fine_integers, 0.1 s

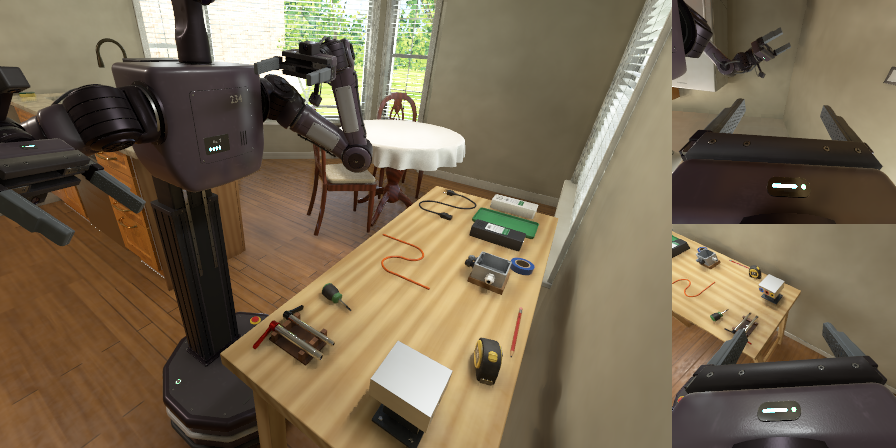R 347 -365 1156, 77 33 -55, 49 -86 17, 110. L 307 19 1303, 15 -98 -12, 98 16 -10, 110. Camera 782 -493 1352, -48 73 -48, 82 57 4
34651,-36458,115650,-25639,-8080,-14357,11000,30729,1906,130311,11186,14438,-11166,11000

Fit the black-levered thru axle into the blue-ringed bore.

34670,-36532,113364,-25643,-8083,-14377,11000,30681,1931,127960,11180,14429,-11168,11000
